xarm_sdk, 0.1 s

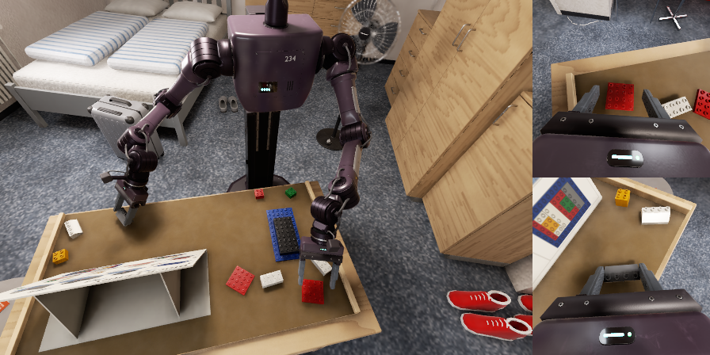R 384 -567 56, 36 -52 -78, -82 -57 0, 62. L 715 -1 73, 65 -20 -73, -30 -96 0, 78. Base. Camera 888 -215 781, -62 16 -77, 20 98 5
right.set_servo_cartesian([384.3, -567.4, 56.1, -179.8, -39.1, -55.5])
right.set_gripper_position(482)
left.set_servo_cartesian([714.8, -1.2, 73.2, -179.8, -42.8, -17.4])
left.set_gripper_position(604)
base.move(0.0, 0.0, 0.0)

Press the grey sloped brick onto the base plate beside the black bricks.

right.set_servo_cartesian([387.5, -546.5, 70.9, -179.9, -39.0, -48.0])
right.set_gripper_position(406)
left.set_servo_cartesian([714.9, -1.0, 73.4, -179.8, -42.8, -17.4])
base.move(-0.1, 0.0, 0.0)
